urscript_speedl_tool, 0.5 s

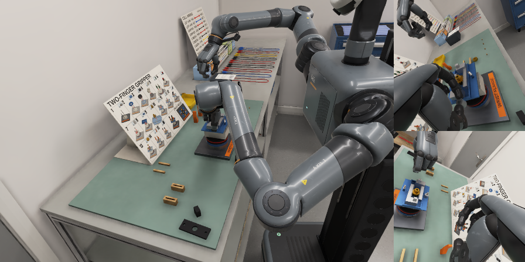R 19 408 1038, 0 100 0, -75 0 -66, 11, tips 17 27 108, 26 65 109, 6 44 75, -13 41 66. L 21 499 767, 1 100 7, -1 7 -100, 1, tips 17 -33 107, 25 -56 109, 6 -45 64, -13 -42 57. Base. Camera 660, -5 55 83, 100 9 0

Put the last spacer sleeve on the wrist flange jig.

speedl(in_tool([0.000, 0.000, 0.000, 0.00, 0.00, 0.00]), a=5) # right
rq_move(225) # right
set_thumb([0.000, 0.000, 0.000]) # right
set_index([0.000, 0.000, 0.000]) # right
set_middle([0.000, 0.000, 0.000]) # right
set_ring([0.000, 0.000, 0.000]) # right
speedl(in_tool([0.068, -0.141, 0.004, 0.00, 0.03, 0.32]), a=5) # left
rq_move(255) # left
set_thumb([0.000, 0.000, 0.000]) # left
set_index([0.002, 0.002, -0.002]) # left
set_middle([0.000, 0.000, 0.000]) # left
set_ring([0.000, -0.004, -0.003]) # left
set_base([0.000, 0.000, 0.000])
